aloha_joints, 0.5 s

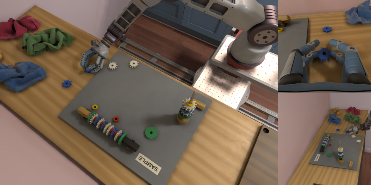R joints 68 64 79 100 52 -49, 751 -647 28, 90 -15 -41, -17 -99 0, 24, tips 18 -20 146, 18 20 146, -18 24 147, -18 -27 148. Torso joints 418. Base. Camera 1074 -55 853, -37 -30 -88, -57 82 -4
[1.186, 1.120, 1.376, 1.744, 0.908, -0.864, 0.19, 0.018, -0.020, 0.146, 0.018, 0.020, 0.146, -0.018, 0.024, 0.147, -0.018, -0.027, 0.148, 0.418, 0.000, 0.000, 0.000]

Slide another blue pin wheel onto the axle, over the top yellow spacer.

[1.185, 1.106, 1.388, 1.742, 0.905, -0.861, 0.19, 0.018, -0.021, 0.146, 0.018, 0.019, 0.146, -0.018, 0.020, 0.146, -0.018, -0.021, 0.145, 0.418, 0.000, 0.000, 0.000]
